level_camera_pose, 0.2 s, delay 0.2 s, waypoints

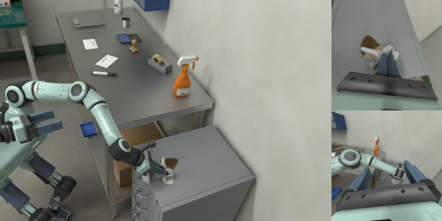R -315 651 669, 83 7 55, 54 -32 -78, 94. L 62 949 713, 74 66 13, 18 0 -98, 6. Camera 1714, 6 65 76, 100 -9 0
R421663417583507555554468422094 L515737428574566513518500402006

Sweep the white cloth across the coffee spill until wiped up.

L517742426574566513518500402005
